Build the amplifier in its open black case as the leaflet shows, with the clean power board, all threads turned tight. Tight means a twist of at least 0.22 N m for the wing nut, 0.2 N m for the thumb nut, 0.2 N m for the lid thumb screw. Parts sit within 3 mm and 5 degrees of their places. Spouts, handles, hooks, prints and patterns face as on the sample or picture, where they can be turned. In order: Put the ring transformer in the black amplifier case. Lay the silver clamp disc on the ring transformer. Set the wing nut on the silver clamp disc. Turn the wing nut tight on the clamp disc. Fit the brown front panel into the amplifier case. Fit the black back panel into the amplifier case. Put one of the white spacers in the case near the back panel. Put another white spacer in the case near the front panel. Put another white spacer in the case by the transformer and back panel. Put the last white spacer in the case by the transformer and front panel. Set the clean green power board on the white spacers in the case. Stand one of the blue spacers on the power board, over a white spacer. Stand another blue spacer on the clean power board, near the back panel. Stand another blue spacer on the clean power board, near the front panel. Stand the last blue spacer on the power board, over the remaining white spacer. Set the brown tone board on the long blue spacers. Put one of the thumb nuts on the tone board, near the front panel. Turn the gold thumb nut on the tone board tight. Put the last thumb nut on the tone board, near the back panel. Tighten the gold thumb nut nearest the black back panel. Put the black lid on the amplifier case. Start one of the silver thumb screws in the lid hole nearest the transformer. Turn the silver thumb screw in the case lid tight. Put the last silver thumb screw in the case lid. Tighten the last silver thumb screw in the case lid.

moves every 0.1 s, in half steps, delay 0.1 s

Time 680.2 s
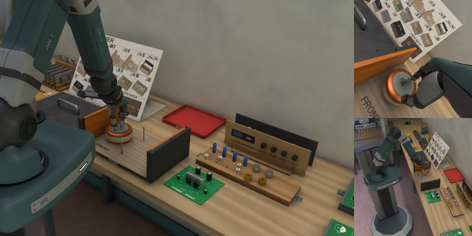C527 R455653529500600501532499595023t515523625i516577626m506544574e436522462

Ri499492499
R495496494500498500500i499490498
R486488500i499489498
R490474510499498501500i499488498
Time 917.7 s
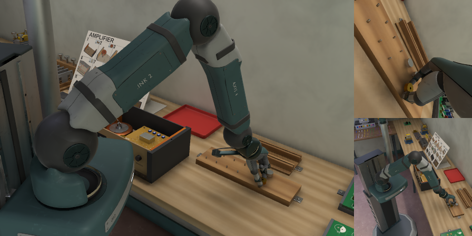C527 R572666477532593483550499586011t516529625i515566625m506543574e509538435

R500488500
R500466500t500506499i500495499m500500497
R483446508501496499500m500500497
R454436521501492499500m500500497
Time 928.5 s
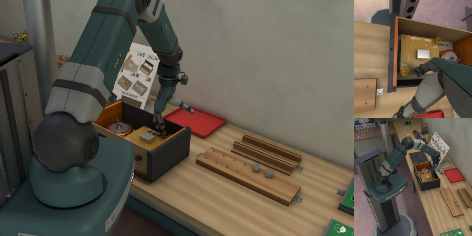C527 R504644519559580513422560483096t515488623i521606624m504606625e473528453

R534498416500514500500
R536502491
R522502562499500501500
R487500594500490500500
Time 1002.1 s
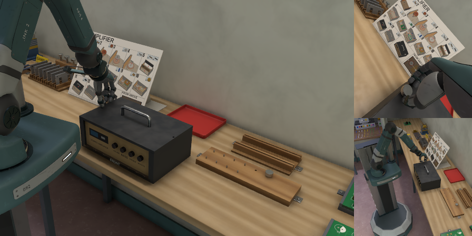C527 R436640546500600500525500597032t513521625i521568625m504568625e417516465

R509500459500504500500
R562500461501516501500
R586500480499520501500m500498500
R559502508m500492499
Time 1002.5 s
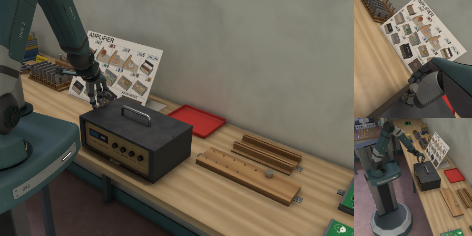C527 R438639540500600501529499596033t515525624i522574626m504572626e420515463

R499500540500496500500m500498500
R442500543500484500500
R413500513500480500500
R441500481
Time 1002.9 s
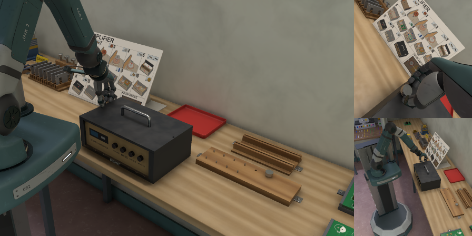C527 R436640546500600499525500597032t513521625i521568625m504568625e417516465

R507500458501504501500
R564498463501516501500
R587500482500520500500
R561502509m500492498
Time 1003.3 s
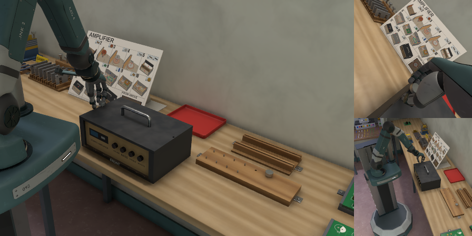C527 R438639540500600501529499596033t515525624i522574626m504572626e420515463

R499500540500496500500m500498499
R441502542500484500500
R413500513500482500500
R444498481
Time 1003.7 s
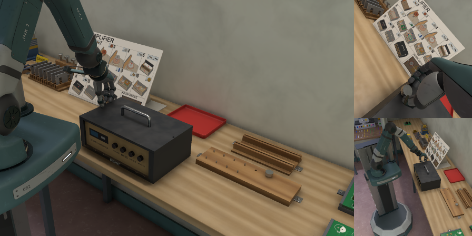C527 R435640546500600500525500597032t513521625i521568625m504568625e417516465

R510500458500504500500
R562500461500516500500
R585502483499520501500
R559502508m499492499
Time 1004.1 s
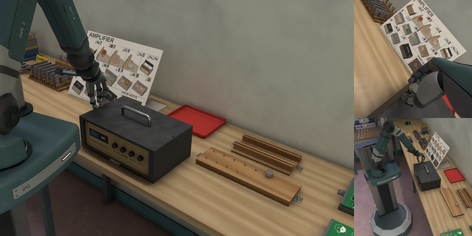C527 R438639540500600501529499596033t515525624i522574626m504572626e420515463

R499500540500496500500m500498500
R441500542500484500500
R413500513500480500500
R443498482
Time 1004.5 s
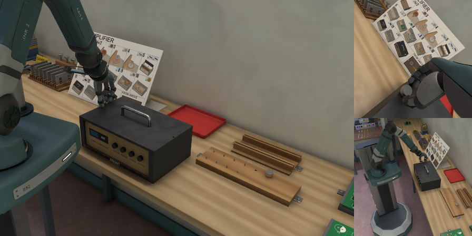C527 R435640546500600500525500597032t513521625i521568625m504568625e417516465

R509500459500504500500
R562500461500516500500
R587502482500520500500
R575502493499518501500m499492498
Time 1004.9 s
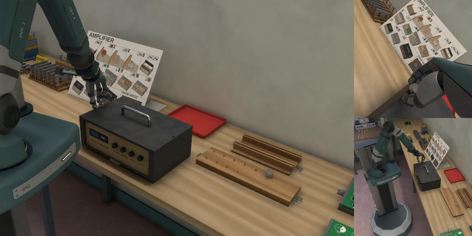C527 R438639540500600500529499596033t515525624i522574626m504572626e420515463

R544500497m500498499
hold
Rm500501500
hold
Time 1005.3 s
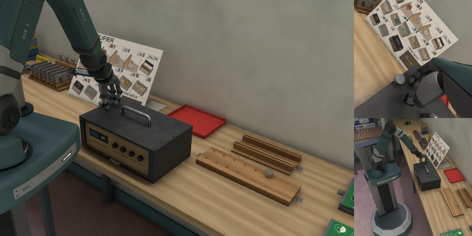C527 R446640540500600500535500594028t515525624i521568625m504568625e422516463

hold
R469500529500492500500
R437500550500484500500
R417500531501480499500
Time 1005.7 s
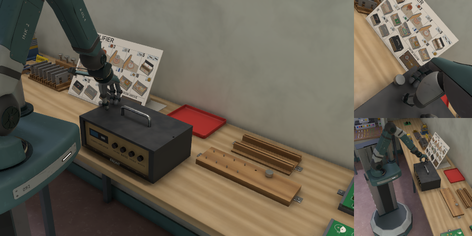C527 R442640544500600500531500595028t515525624i521568625m504568625e420517465

R417498496501482499500
R470500468500496500500
R536500456500512500500
R577500472501520501500
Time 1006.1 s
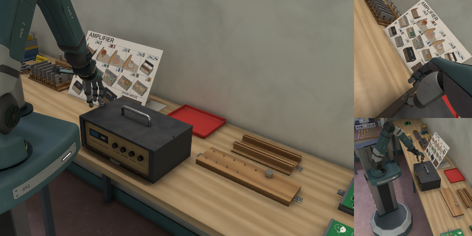C527 R433639542501600500524500597030t515525624i521568625m504571625e417515463

R579502494499518501500m500493499
R530502524497504500500m500495499
R469500546500490500500m500499500
R424500530500482500500
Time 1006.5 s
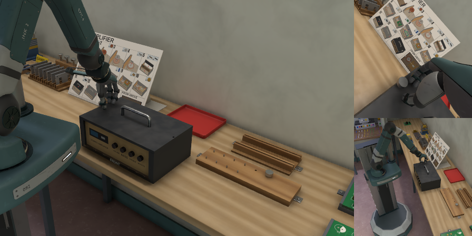C527 R442640544500600500530500595028t515525624i521568625m504568625e420517465

R418498497500482500500
R474500467500496500500
R538500456501512501500
R577500472501520501500
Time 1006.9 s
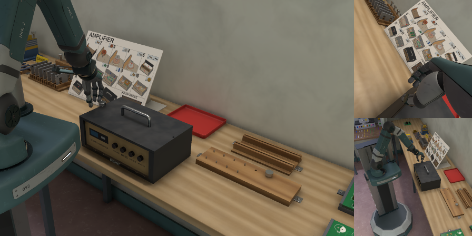C527 R432639542500600500524500597030t515525624i521568625m504570626e417515463

R582502494500518500500
R533502524499504499500m500495499
R469500546499490499500m500499500
R424500530500482500500
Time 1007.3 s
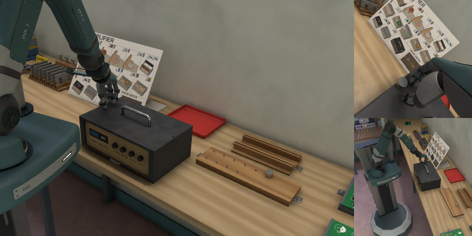C527 R442640544500600500530500595028t515525624i521568625m504568625e420517465

R418498497500484500500
R473500468500496500500
R538500456500510500500
R577500472500518500500
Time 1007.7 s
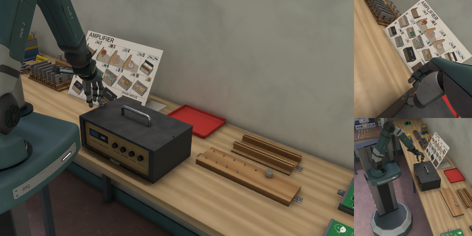C527 R433640542500600500524500597030t515525624i521568625m504570626e417515463

R581502493499518501500m499493498
R530502524499506501500
R467500547500490500500
R424500530501482499500
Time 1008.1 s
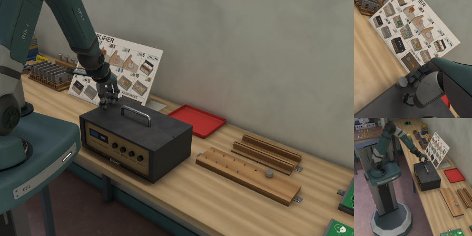C527 R442640544499600500531500595028t515525624i521568625m504568625e420517465

R419498496501482499500
R474500467500496500500
R538498456500512500500
R577500472500520500500
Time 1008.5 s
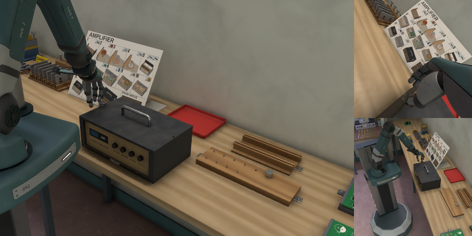C527 R433639542501600500524500597030t515525624i521568625m504571626e417515463

R581502493499518501500
R530502524499504501500
R467500547500490500500
R424500530500482500500
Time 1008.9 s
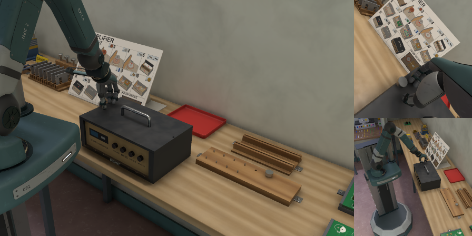C527 R442640543500600500530500595028t515525624i521568625m504568625e420517465

R419498496500482500500
R473500468500496500500
R538500456501512501500
R579500473501520501500
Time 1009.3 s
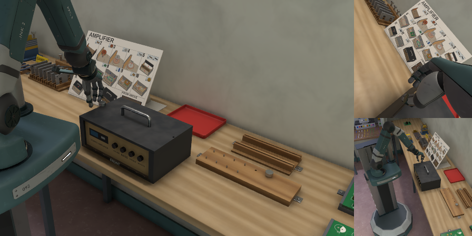C527 R432639542500600500524500597029t515525624i521568625m504570625e417515463

R582502494500518500500
R535502522499504499500
R470500544500490500500
R424500530500482500500
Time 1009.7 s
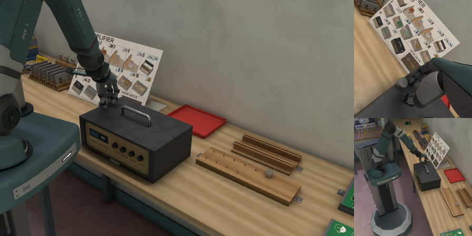C527 R442640543500600500530500595028t515525624i521568625m504568625e420517465

R418498497500482500500
R474500467500496500500
R538500456500512500500
R577500472500520500500
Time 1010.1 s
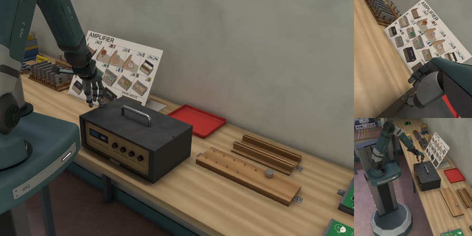C527 R432640542500600500524500597030t515525624i521568625m504570626e417515463

R589502490499520501500
R567502495499514501500m500494499
R530500497500506500500m500499500
hold
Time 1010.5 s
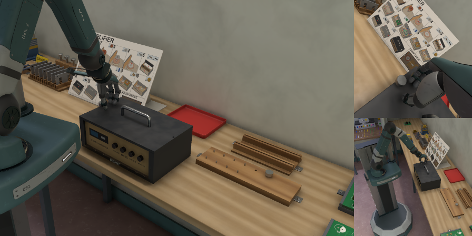C527 R446640540500600500534500594028t515525624i521568625m504568625e422516463

Rm500501500
hold
hold
R469500529500492500500
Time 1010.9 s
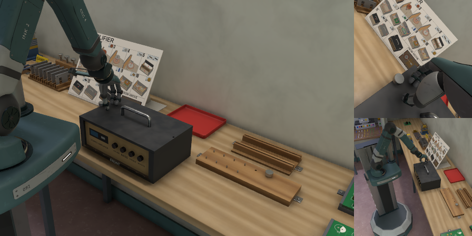C527 R446640540500600500535500594028t515525624i521568625m504568625e422516463

R437500550500484500500
R415500532500480500500
R415498497500482500500
R469498469500496500500t506506500
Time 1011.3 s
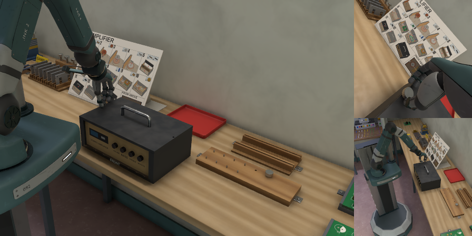C527 R434640546500600500524500597031t513522624i521568625m504569625e417516465

R538500456501512501500t501502500
R579500470501520501500
R582502494500518500500m499493499
R535502522499504499500m500494499
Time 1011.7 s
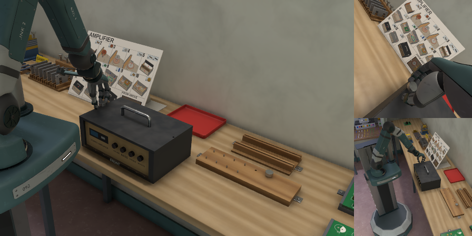C527 R440640540500600500531500595031t515526624i522573626m504571626e420515463

R470500544500490500500m500499500
R424500530500482500500
R418498497500482500500
R473498468500496500500t506505500
